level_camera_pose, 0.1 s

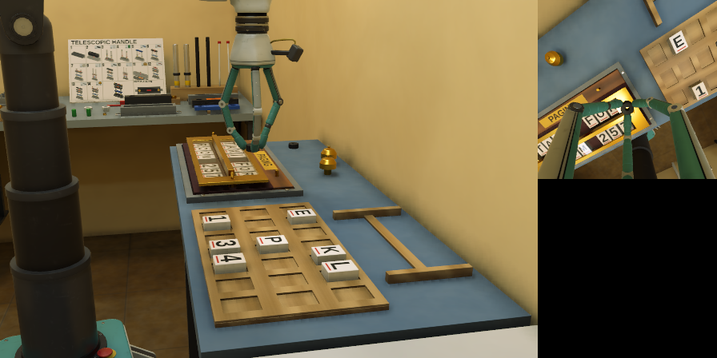R -30 261 1084, 0 100 0, -77 0 -64, 21, tips 0 -17 199, 14 8 199, -15 9 199. Base. Camera 360, 0 29 96, 100 0 0
R492565521500600500423500436021t500500500i500500500m500500500 B500500500

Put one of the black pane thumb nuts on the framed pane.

R484566521500600500450500414006t500506498i491495497m509494497
